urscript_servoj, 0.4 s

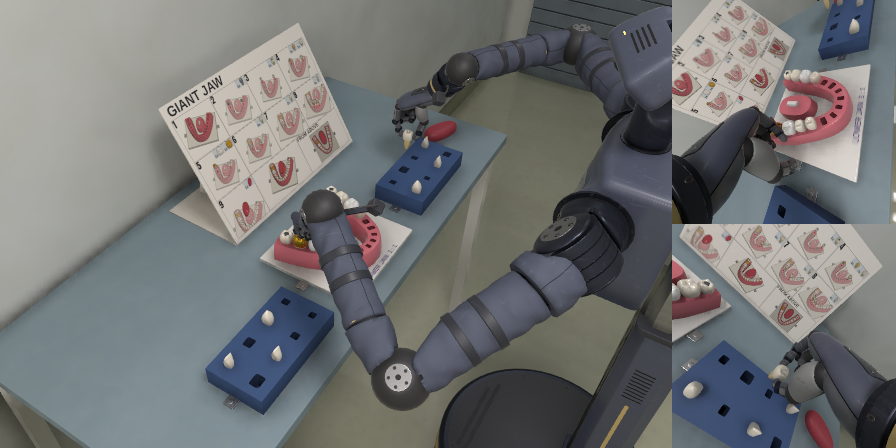R joints 89 53 -90 111 59 -66 56, 568 -193 135, 0 0 -100, 99 15 0, 10, tips 15 29 124, 15 65 125, 7 44 64, -10 41 57, -22 41 52. L joints 42 52 -30 106 74 -77 -10, 533 245 116, 0 0 -100, -70 71 0, 17, tips 15 -24 124, 15 -69 125, 6 -44 74, -10 -40 65, -21 -39 59. Torso joints 658. Base. Camera 14 994 1020, 40 -62 -68, -84 -55 1
servoj([1.5525, 0.9177, -1.5750, 1.9299, 1.0306, -1.1574, 0.9801]) # right
rq_move(229) # right
set_thumb([0.015, 0.029, 0.124]) # right
set_index([0.015, 0.065, 0.125]) # right
set_middle([0.007, 0.044, 0.064]) # right
set_ring([-0.010, 0.041, 0.057]) # right
set_little([-0.022, 0.041, 0.052]) # right
servoj([0.7377, 0.9060, -0.5313, 1.8555, 1.2857, -1.3473, -0.1721]) # left
rq_move(209) # left
set_thumb([0.015, -0.024, 0.124]) # left
set_index([0.015, -0.069, 0.125]) # left
set_middle([0.006, -0.044, 0.074]) # left
set_ring([-0.010, -0.040, 0.065]) # left
set_little([-0.021, -0.039, 0.059]) # left
set_torso([0.658])
set_base([0.000, 0.000, 0.0000])

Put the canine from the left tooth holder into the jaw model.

servoj([1.5693, 0.7059, -1.5824, 1.8261, 1.1740, -1.0301, 0.6833]) # right
rq_move(255) # right
set_thumb([0.017, 0.044, 0.119]) # right
set_index([0.018, 0.050, 0.120]) # right
set_middle([0.007, 0.045, 0.063]) # right
set_ring([-0.010, 0.042, 0.056]) # right
set_little([-0.021, 0.041, 0.052]) # right
servoj([0.5920, 1.0829, -0.4247, 1.8656, 1.1259, -1.2510, 0.1766]) # left
rq_move(206) # left
set_thumb([0.015, -0.023, 0.125]) # left
set_index([0.015, -0.071, 0.126]) # left
set_middle([0.006, -0.043, 0.074]) # left
set_ring([-0.010, -0.040, 0.066]) # left
set_little([-0.021, -0.039, 0.060]) # left
set_torso([0.659])
set_base([0.000, 0.000, -0.0002])
